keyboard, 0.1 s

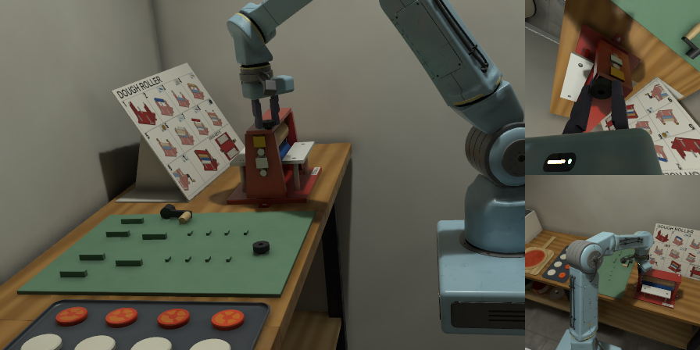R -33 288 1352, 0 100 1, -87 0 -49, 29. Base. Camera 469, -3 29 96, 99 11 0

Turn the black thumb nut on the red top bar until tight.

> w1 e4 x9
